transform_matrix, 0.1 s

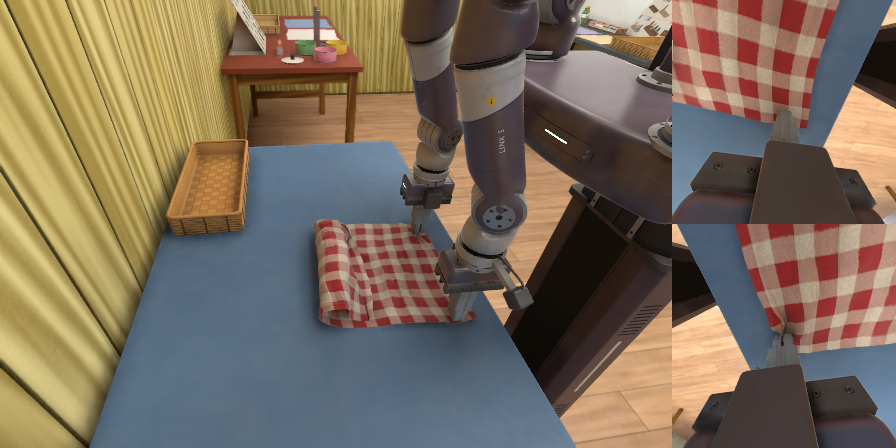R 226 -121 14, 1 0 -100, 100 0 1, 2. L 230 113 19, 1 0 -100, -100 -1 -1, 0. Base. Camera 491 468 509, -11 -77 -63, -99 12 3
right matrix: -0.005 1.000 0.009 0.226 1.000 0.005 -0.002 -0.121 -0.002 0.009 -1.000 0.014; gripper: 0.002
left matrix: 0.009 -1.000 0.007 0.230 -1.000 -0.009 0.002 0.113 -0.002 -0.007 -1.000 0.019; gripper: 0.000
base: 0.000 0.000 0.000

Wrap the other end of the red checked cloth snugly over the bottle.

right matrix: -0.005 1.000 0.010 0.226 1.000 0.005 -0.001 -0.121 -0.001 0.010 -1.000 0.012; gripper: 0.000
left matrix: 0.009 -1.000 0.006 0.226 -1.000 -0.009 0.002 0.113 -0.002 -0.007 -1.000 0.031; gripper: 0.040
